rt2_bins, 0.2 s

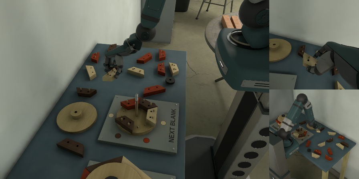R 565 32 101, 15 31 -94, 91 -41 1, 18, tips 15 23 124, 15 67 125, 7 45 63. Base. Camera 365 713 631, 11 -74 -66, -99 -14 -1

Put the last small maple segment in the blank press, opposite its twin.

0 112 168 127 127 127 150 248 128 128 128 128 128 128 128 128 128 128 128 128
